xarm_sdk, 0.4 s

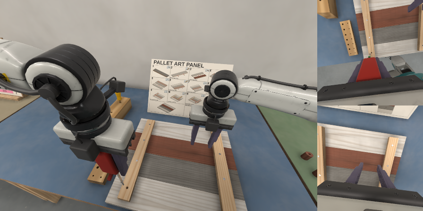R 439 -166 88, 0 0 -100, -21 -98 0, 54. L 303 114 184, 0 0 -100, -21 -98 0, 42. Base. Head 0 40. Camera 155 0 515, 77 0 -64, 0 -100 0
right.set_servo_cartesian([439.5, -166.1, 88.1, 180.0, -0.1, -12.1])
right.set_gripper_position(361)
left.set_servo_cartesian([302.6, 114.1, 183.8, -180.0, 0.0, -11.9])
left.set_gripper_position(278)
base.move(0.0, 0.0, 0.0)
head.move(-0.1, 40.0)

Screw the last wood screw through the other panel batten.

right.set_servo_cartesian([439.4, -166.4, 87.9, 180.1, -0.1, -12.2])
left.set_servo_cartesian([299.7, 106.0, 173.7, -180.0, 0.1, -11.4])
left.set_gripper_position(212)
